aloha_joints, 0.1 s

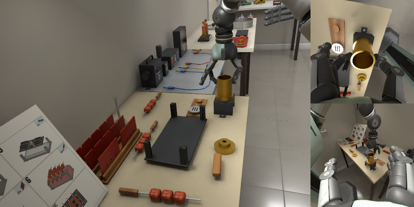R joints -20 57 52 132 -63 50 157, 365 -246 313, 22 96 -16, 97 -22 2, 126, tips 0 -75 145, 23 74 147, 0 74 147, -23 74 147. L joints 133 -2 -132 102 -40 35 -140, 486 -20 132, -1 0 -100, -89 -45 0, 48, tips 0 35 145, 23 -80 144, 0 -31 146, -23 -82 143. Torso joints 715. Base. Camera 28 764 515, 66 -60 -46, -71 -69 -12
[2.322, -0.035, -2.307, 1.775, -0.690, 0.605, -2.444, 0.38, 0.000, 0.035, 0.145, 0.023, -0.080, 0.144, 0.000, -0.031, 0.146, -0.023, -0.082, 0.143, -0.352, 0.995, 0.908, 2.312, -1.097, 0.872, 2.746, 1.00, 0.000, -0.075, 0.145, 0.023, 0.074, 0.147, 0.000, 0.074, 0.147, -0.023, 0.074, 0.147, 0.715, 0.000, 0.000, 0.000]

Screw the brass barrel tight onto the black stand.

[2.327, -0.036, -2.317, 1.779, -0.678, 0.606, -2.494, 0.27, 0.000, 0.005, 0.135, 0.023, -0.079, 0.145, 0.000, 0.009, 0.129, -0.023, -0.079, 0.144, -0.352, 0.996, 0.907, 2.313, -1.096, 0.871, 2.748, 1.00, 0.000, -0.075, 0.145, 0.023, 0.074, 0.147, 0.000, 0.074, 0.147, -0.023, 0.074, 0.147, 0.715, 0.000, 0.000, 0.000]
